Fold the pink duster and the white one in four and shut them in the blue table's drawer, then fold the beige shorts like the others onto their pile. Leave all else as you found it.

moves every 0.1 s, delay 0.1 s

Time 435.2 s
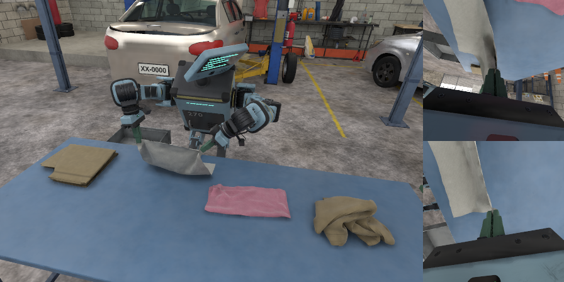C531 R427644489515598488479491403002e401617566 L494644475430571510484498401002e573625533

L500500500
R500500500
hold
hold
hold
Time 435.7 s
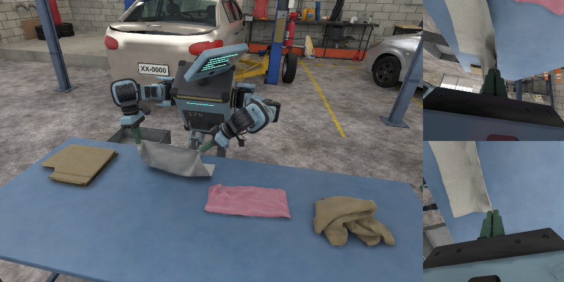C531 R427644489515598488479491403002e401617566 L494644475430571510484498401002e572625533

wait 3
R500502501 L500502500
R499504502 L500505500
R499508504 L499509501
R499512506 L498513501
R499516509 L498516502
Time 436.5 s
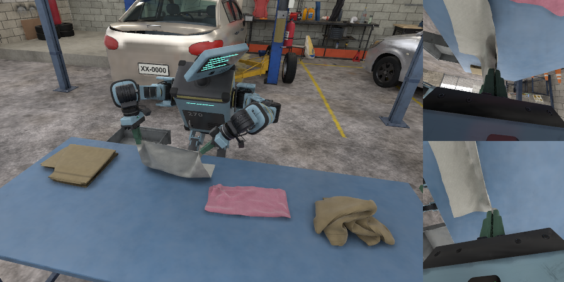C531 R427647490515598488479491403002e397620567 L493647475430571510484498401002e573627532

R499517511 L498518503
R500517513 L498517503
R501515514 L499515504
R502513515499500500500 L500512508499499500500e515502504
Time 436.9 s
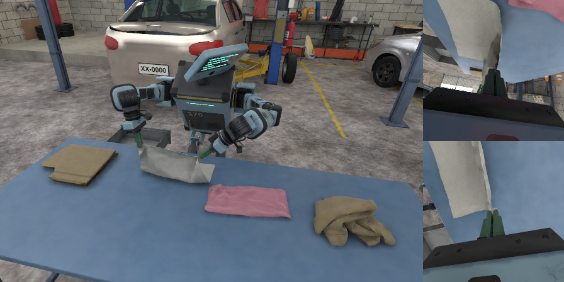C531 R427653494515598487479491403002e391623569 L492653476430571510484498401002e575630532

R502511517497500501500 L502509513498499501500
R503509519496500501500e478502518 L504506517497499501500
R504508520495500501500e479501518 L505506520497499501500
R504508520495501501500e481506516 L505506521498499500500
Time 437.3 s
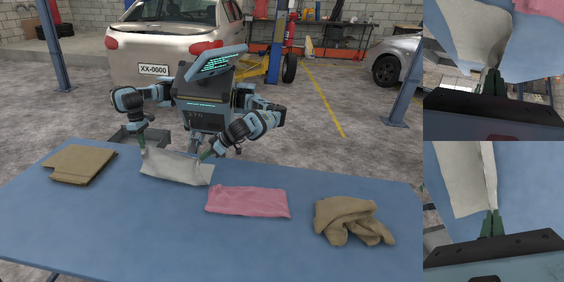C531 R427659502514597482479486403002e379626576 L492658482429570506485494401002e585631535

R503509520495501501500e482507516 L505507520498499500500
R502508519495500501500 L503506519497499501500
R502511519495500501500 L503509518497499501500
R502511518495501502500 L503509517497498501500
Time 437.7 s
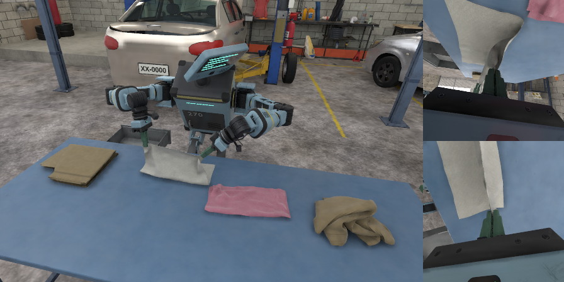C531 R428662511513596474479477405002e372629583 L493661491428570503487490401002e593632539

R502511517494501502500 L503509517
R502511517494500502500 L503509517497499500500
R502512517494500501500 L503510516497499501500
R503513516494500501500 L503511515497499501500
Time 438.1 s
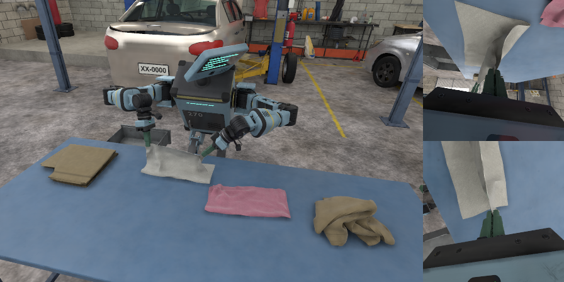C531 R429667518510593465478468408002e366632589 L494665499428569498489486402002e599633542

R503514514494500502500 L503512515497498501500
R502515513494501502500 L503512514496498501500
R502516514494501502500 L503514513496499501500
R502516513494500502500 L503514512497499501500
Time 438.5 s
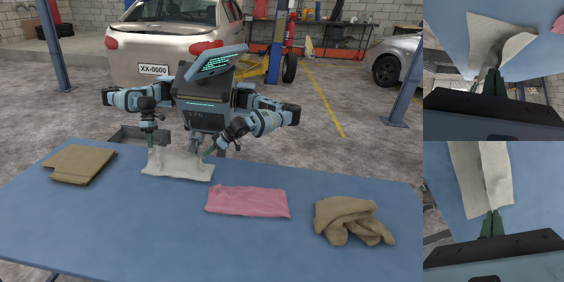C531 R430674525508590457478459411002e362635594 L495671505427568493492481402002e604635545

R502517512494500502500 L503515512497498501500
R503518512494501501500 L503516512497498500500e507499505
R503517511494501501500 L503516511497499500500
R502517511494500501500 L503515510497499501500
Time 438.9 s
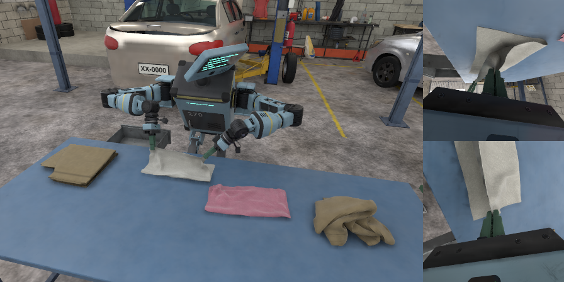C531 R431681530506585448478451416002e360639597 L496677510427567488494476403002e607636548

R502517510495500501500e496507507 L503515509497499501500
R502515508496501502500 L503514508498499500500
R502512506497501502500 L502511506499499500500
R501508504498500501500 L501507503499499500500
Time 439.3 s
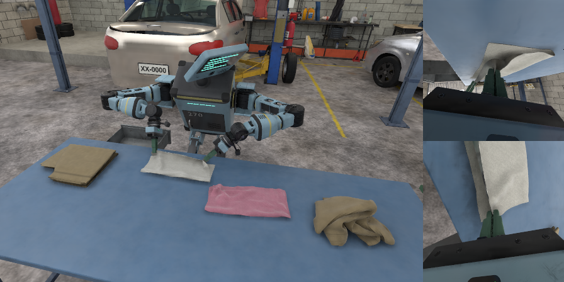C531 R431688534505582442478444420002e359642599 L497684514426566485495473404002e609638549

R500505502498500500500 L501505503499500500500
R500502501
R500501501
hold
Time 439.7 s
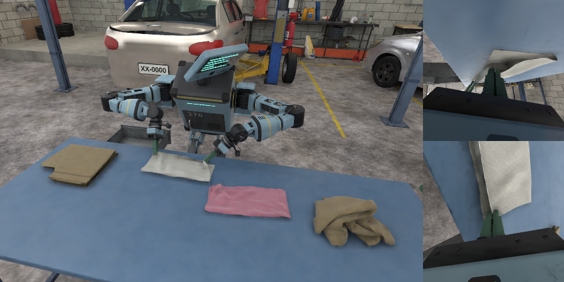C531 R432690535505580440478443421002e359644599 L497685515426565484496472404002e609638549

hold
R500500500500500500510 L500500499500500500510
R500500500500500500509 L500500499500500500509
hold
hold
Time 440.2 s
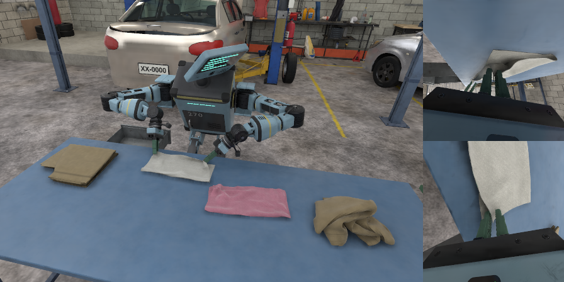C531 R432689535505580440478442421011e359643599 L497685515426565484496472404011e609639549

R500502500501500500512 L500500501500500500511
hold
hold
hold
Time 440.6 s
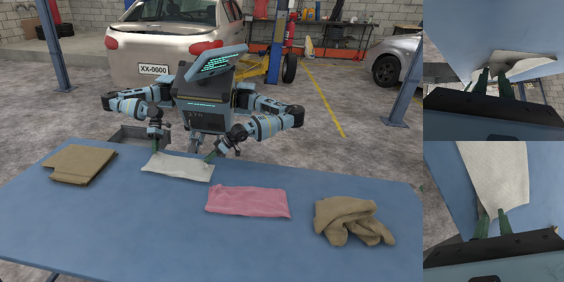C531 R432689534504580440478442421021e359643599 L497685515426565484496472404022e609638549

R500502502 L502499499
R499498505 L506496500
R499491507501500500504 L511490502500500500503
R499482509 L517484503
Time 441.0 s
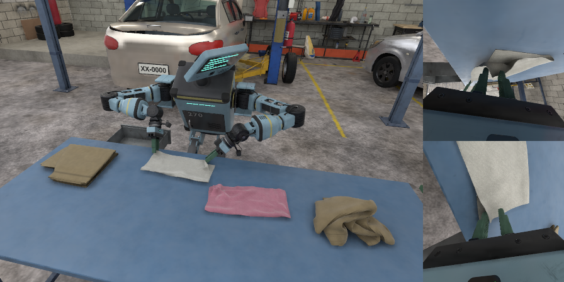C531 R431688536504581441478443421026e358643600 L499684515426565484496472404022e610638550

R500477507503503498504 L516482505498503497505e511490510
R500478502507508496500 L510483507496508493500
R499481496510511494505 L504485508495511490505
R499483493511513494500e508484486 L503487507494512489500
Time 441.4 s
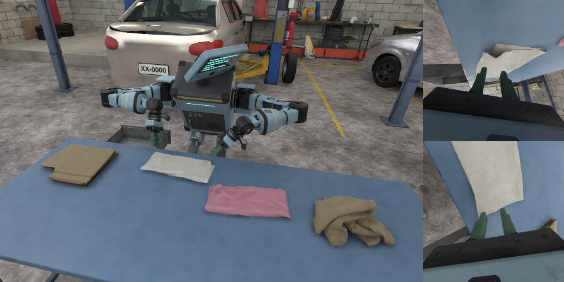C531 R431678537503586448468452419035e359637598 L504676518431571488484468407035e614634554

R500485491511513494505 L504488506494513488505
R500487489510512494500 L504489506494513488500
R499489488510512494505 L503491505494513489506
R499489487511513494500 L503491504493513489500
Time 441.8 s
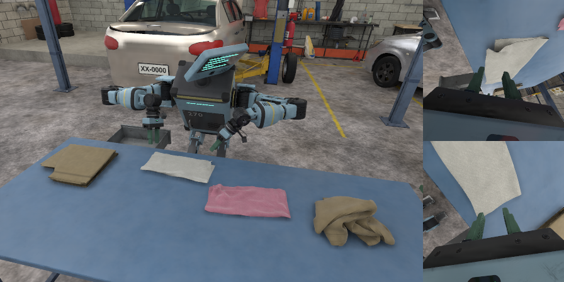C531 R431672533502593463449469420045e364632592 L506671521443582493461465415046e610628551

R501490486511513494505 L503492503494513488505
R501491487511512494500 L503491502494513489500
R501491487509513495505 L502492501494513490505
R501491486506515497500 L500492501495515492500
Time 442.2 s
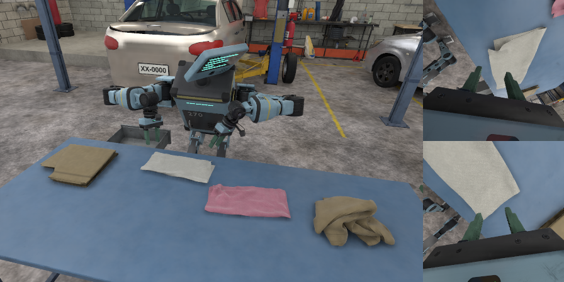C531 R431668528504597477434485426055e368631587 L507668522455589496442467426056e606624548

R501491486504517499506 L499492501496516493505
R502491485504517499500 L498492501497516493500
R503491484504517499505 L496492501497517493505e484488494
R504492484504517499500 L495492501496517493500e483489494
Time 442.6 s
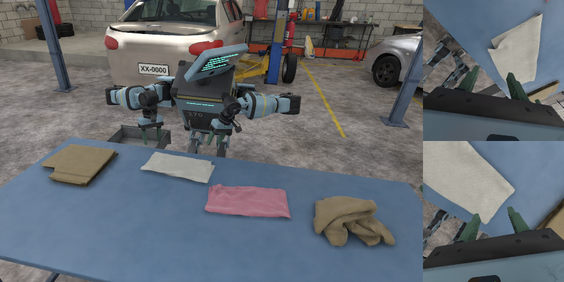C531 R432664522501599483418492444066e374628581 L506664523465594500423471444066e600621545

R505493483504517499505 L494492501496516494505e482491494
R506493483504517499500e519491485 L493493501496516494500
R507493482504517499505e520489486 L492494501496516493505
R508493482504517499500e522494484 L490494500496517493500
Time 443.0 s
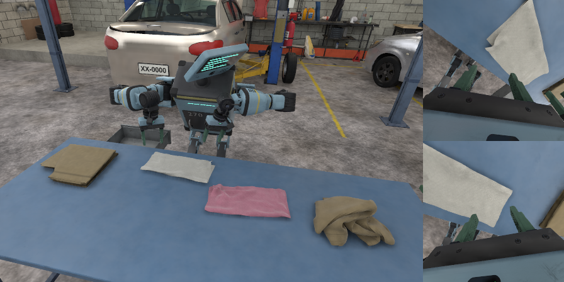C531 R436661514499600491405496469076e384623573 L503661523476597503407478469076e590615541

R508495481504516499505e524496483 L489494499497516493505
R508496481504516499500e524495485 L490495499497516494500
R507496482503515499503 L490496499497514494503
R507496485503512499500 L492496498497512495500
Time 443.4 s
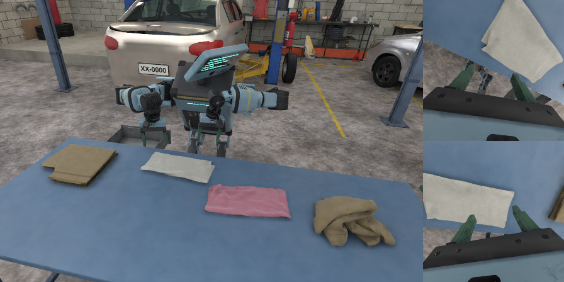C531 R439659507499600497400499490084e392622568 L499659522486599503401486491084e582613539

R505498489502509499500 L493497498498509497500
R503499493501506500500 L496499499498506498500
R501500496500503500500 L498500500
hold
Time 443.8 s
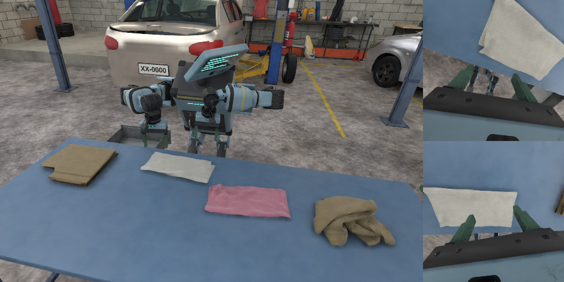C531 R441658502500600500400500503084e400621565 L497658522491600501400491503084e576612538

hold
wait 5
R502501499 L498501501
R504503497501501500503 L494502501500501499503
R506506494 L488505501499502499500
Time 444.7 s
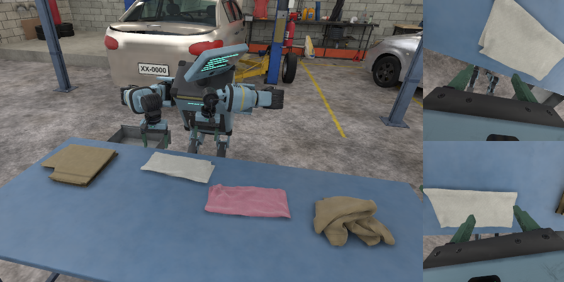C531 R442658502500600500400500503084e400621565 L496658522491600501400491502084e576612538

R508509491501502500500 L483508501498502499500
R511513489502503500500 L478511501498502498500
R513516488502503499505 L475514501497502498504
R513518489502503499500 L474517501497502498500e472500498
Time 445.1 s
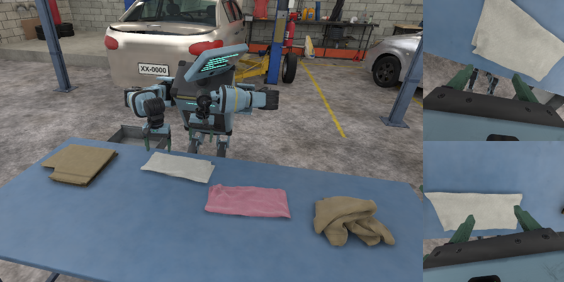C531 R445662499500600502400500506087e406623562 L489661522494600500400494506087e568612536

R512519491502503500500 L474518501497503498500
R512519493502503500500 L475518501496503498500
R511520494502503499500 L477520501496503498503
R509521496 L478521500
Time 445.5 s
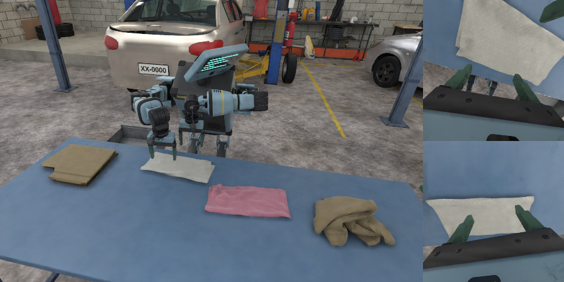C531 R451670495501600506401500510092e414627559 L478669522497600495401498510091e556613534

R509522498501502500503 L479522500498502500500
R508523499 L481524499498502500500
R507522500501501500500 L483524499499502500500
R505520501500501500500 L486522499
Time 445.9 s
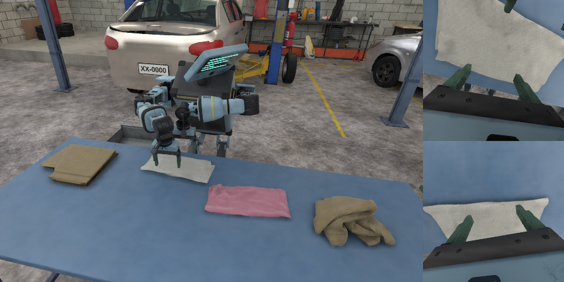C531 R455681494501600508401500513095e418634557 L468680521499600492401500513094e544620533

R504516502500501500500 L489518500499501501500e490507500
R503511502 L493513500e492502501
R502507501500501500500 L496508500e497503500
R501506501 L498506500500501500500e498503500
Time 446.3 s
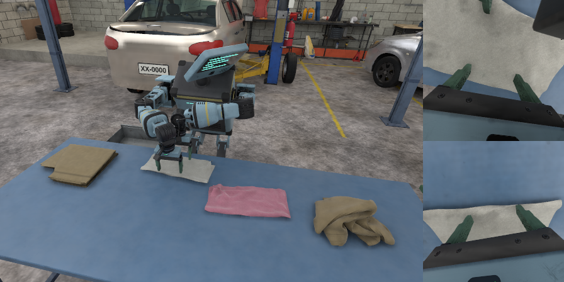C531 R457687495501600508401500514095e417636557 L464686521498600491401499515094e541622533

R500505500 L499505499e499502500
R500508500 L500508500
R500508500500500500497 L500508500
R500509501 L501509500
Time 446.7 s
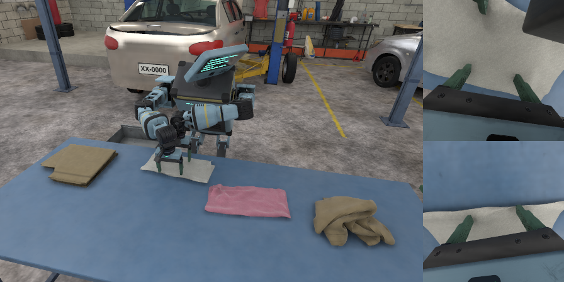C531 R457690495502600508401500515095e417638557 L463690520498600491401499515094e540624532

R500506500 L500506500
R500503500500500500496 L500503500
R500502500500500500509
hold
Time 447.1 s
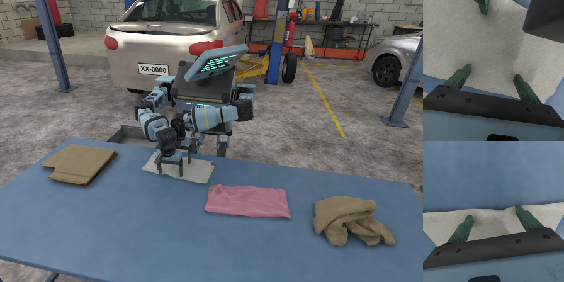C531 R457692495502600508401501515091e417639557 L464692520498600491401500515094e540624532

L500502500
hold
hold
R500502500500500500495 L500502500500500500495
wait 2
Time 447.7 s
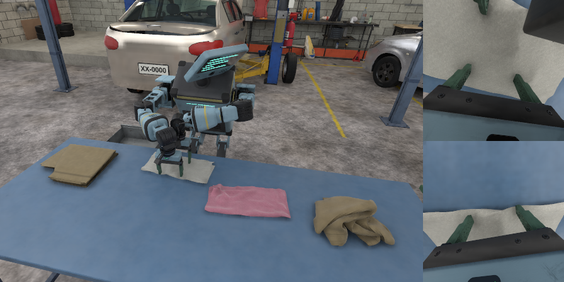C531 R457692495502600508401501515089e416639557 L464692520499600491401500515089e540624532

hold
R500502499501500501496 L500502500501500501496
hold
L500502500500500500500
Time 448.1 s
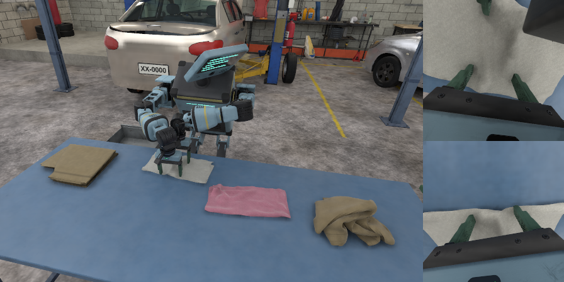C531 R457692495502600508401500515085e417639557 L464692521498600491401500515085e540625532

R499502500500500500500
R499502500500500500496 L500502500500499500496
hold
hold
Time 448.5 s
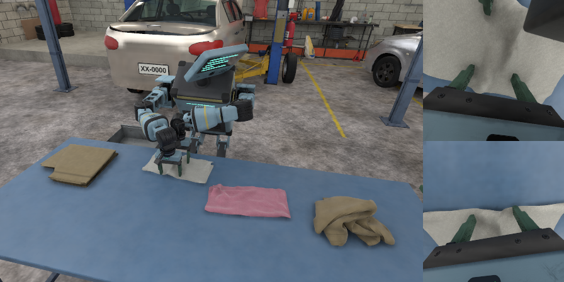C531 R457692495502600508401501515081e417639557 L464692521499600491401500515081e540625532

hold
R500502500500500501496 L500502499500500500495
hold
L500502500
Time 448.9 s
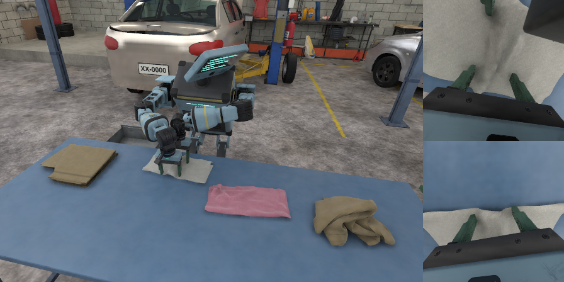C531 R457692495502600508401500515077e417639557 L464692520499600491401500515076e540625532

hold
R499502500501500500496 L500502500500500501497
L500502500500500501497
hold
L500502500501500500500
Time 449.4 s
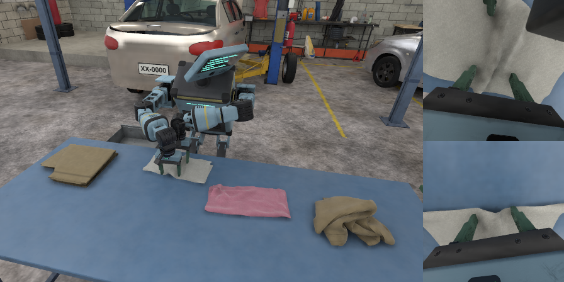C531 R457692495502600508401501515073e417639557 L464692521498600491401499515074e540625532

R500502500500500501496 L500502500501500500495
hold
hold
hold
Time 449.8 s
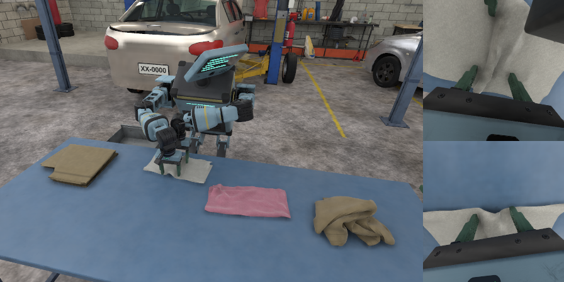C531 R457692495502600508401501515069e417639557 L464692521498600491401500515069e540625532

R499502500500500500496 L500502500500500500496
hold
hold
hold
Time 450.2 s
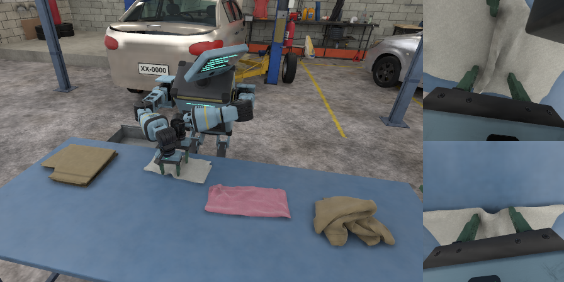C531 R457692495502600508401501515065e416639557 L464692521499600491401500515065e540625532

R500502500501500501495 L500502499500500501496
hold
hold
hold
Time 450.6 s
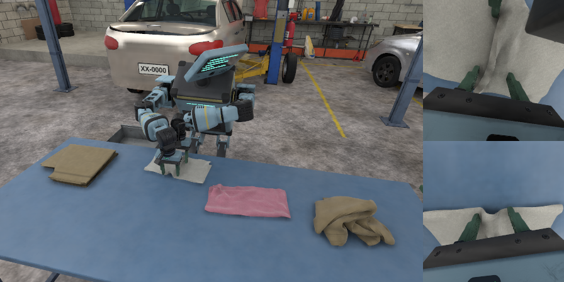C531 R457692495502600508401500515060e417639557 L464692520498600491401499515061e541625532

R500502499500500500497 L499502500500500500496
hold
R499502500
hold
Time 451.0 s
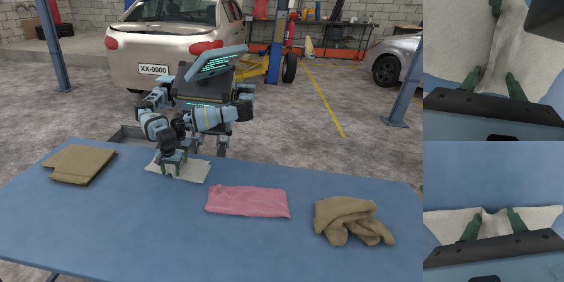C531 R457692495502600508401501515057e417639557 L464692520498600491401500515057e540625532

R499502500500500501495 L500502500500500500496
hold
hold
hold
R500502500501500500496 L500502500501500500495
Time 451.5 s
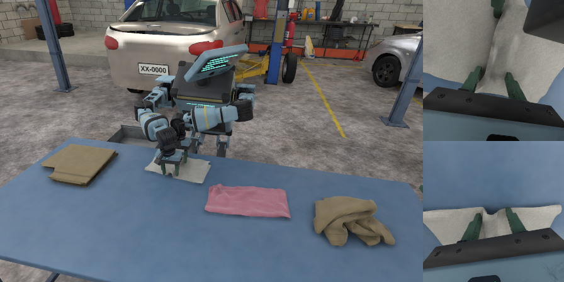C531 R457692495502600508401501515052e416639557 L464692520499600491401500515053e540625532

hold
hold
hold
R499502500500500501496 L500502500500500501496
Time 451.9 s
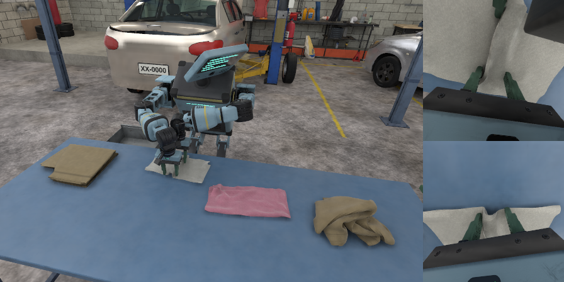C531 R457692495502600508401501515049e417639557 L464692521499600492401500515048e540625532

hold
hold
hold
R499502499500500500496 L500502500500500500496
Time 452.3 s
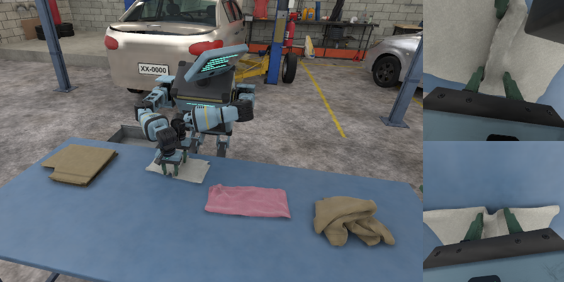C531 R457692495502600508401500515045e417639557 L464692521498600491401499515045e541625532

hold
hold
R500502500
R500502500501500501495 L500502500500500500496
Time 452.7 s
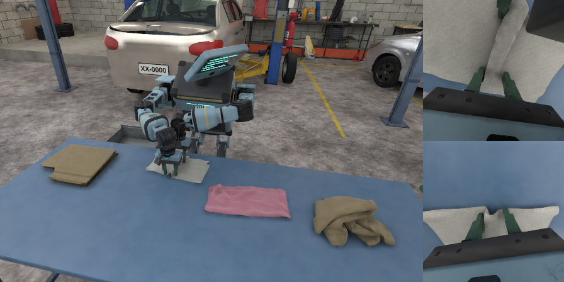C531 R457692495502600508401501515041e417639557 L464692521498600491401499515041e541625532

hold
hold
R499502500500500500500
R499502500500500500497 L499502500500500500495
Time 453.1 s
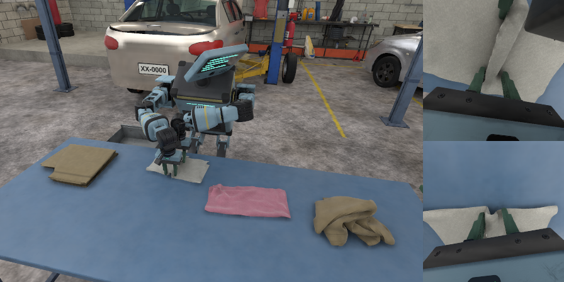C531 R457692495502600508401500515036e417639557 L464692521498600491401500515037e540625532

hold
hold
hold
R500502500500500500495 L500502499500500500497
L500502499500500500497
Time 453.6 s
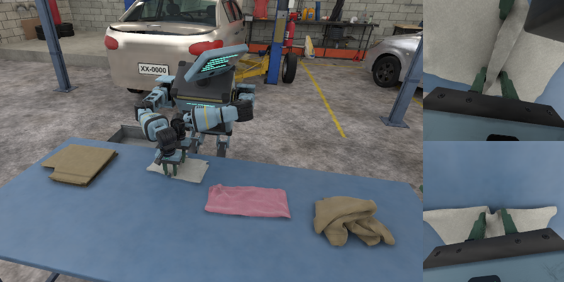C531 R457692495502600508401501515028e417639557 L464692521498600491401500515029e540625532

hold
L500502500
R499502500501500501496 L500502500501500500495
hold
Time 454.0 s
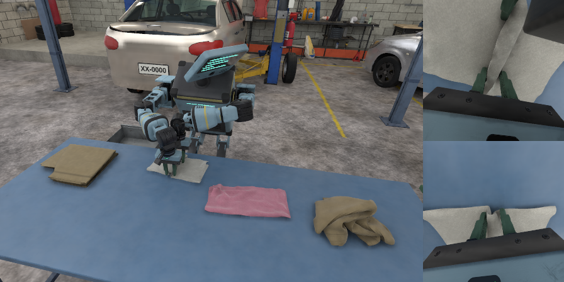C531 R457692495502600508401501515024e417639557 L464692521498600491401500515025e540625532

hold
R499502499500500500500
R499502499500500500496 L500502500500500500496
hold
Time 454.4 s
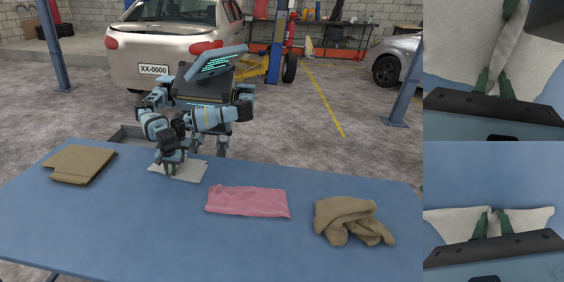C531 R457692495502600508401501515020e417639557 L464692521498600492401500515021e540625532

R500502500
hold
R499502500500500500496 L500502500500500500495
hold
hold
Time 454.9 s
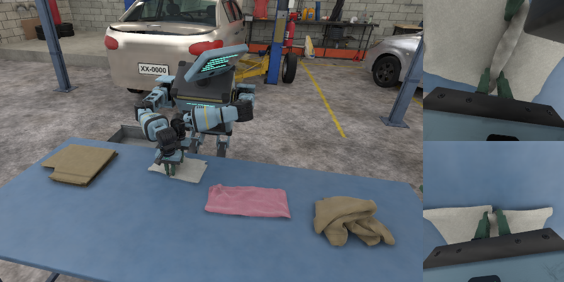C531 R457692495502600508401501515017e417639557 L464692521498600491401500515017e540625532

hold
R500502500500500501495 L500502500500500500495
hold
hold
hold
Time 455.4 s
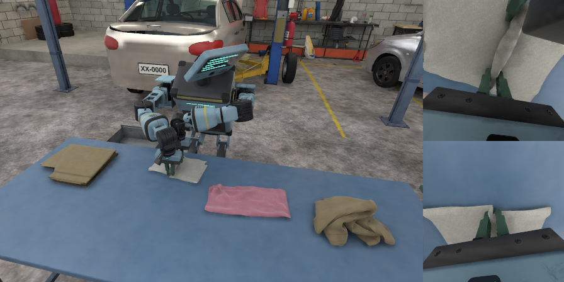C531 R457692495501600508401500515012e417639557 L463692521498600491401499515013e540625532

R500502499501500500494 L501502499500500500493
R500502499501500500494 L501502499500500500493
L501502500
hold
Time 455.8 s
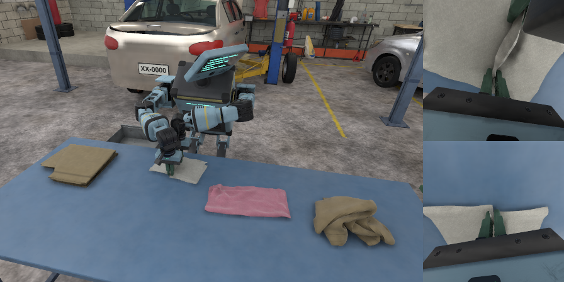C531 R457692495501600509401500515006e417639557 L463692520498600491401499515008e540625532

hold
R499502500500500500490
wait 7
R500501499 L500501500
R500499499 L500499500
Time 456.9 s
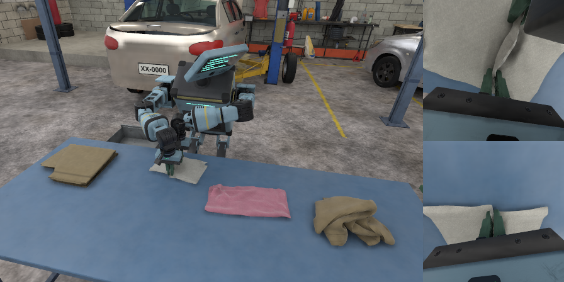C531 R457692495502600509401500515004e417639557 L464692520498600491401499515008e540625532

R499495499 L501495500
R499491500 L501491500
R500487500 L500488501
R500486500 L500486500
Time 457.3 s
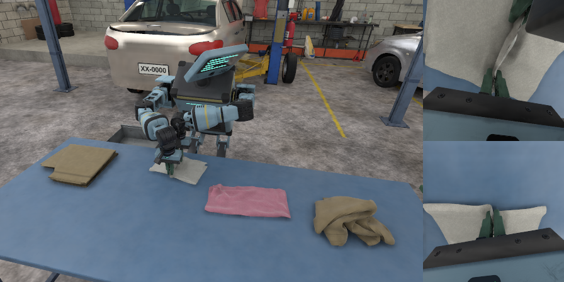C531 R457690495501600509401500515004e417638557 L464690520498600491401499515008e541624532

R500486500 L500485500
R500485500 L500485500
R500485500 L500486500
R500486500 L500486500e500489503
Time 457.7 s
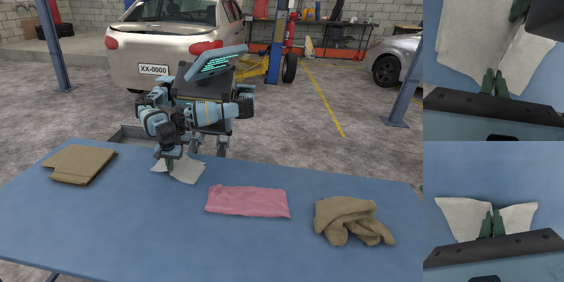C531 R457682495501600509401500515004e418634557 L464682520498600491401499515008e541620533

R500488500 L500488500
R500489500 L499489500
R500493500 L500493500
R500495499 L500495500
